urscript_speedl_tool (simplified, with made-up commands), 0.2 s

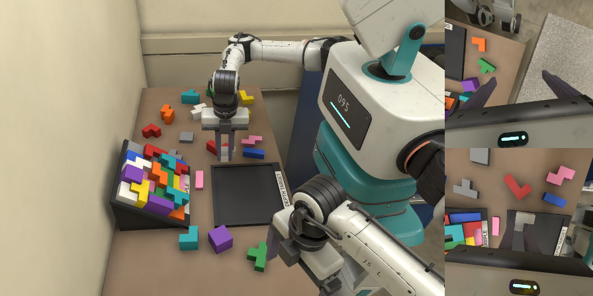R 12 698 736, 0 100 0, 100 0 1, 22. L 146 640 308, 0 100 0, 50 0 -87, 128. Base. Camera 778, 1 67 74, 100 -1 0

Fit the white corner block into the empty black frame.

right: speedl(in_tool([-0.142, 0.008, 0.001, 0.01, 0.01, -1.26]), a=5)
right: rq_move(230)
left: speedl(in_tool([0.000, 0.000, 0.000, 0.00, 0.00, 0.00]), a=5)
left: rq_move(0)
set_base([0.000, 0.000, 0.00])
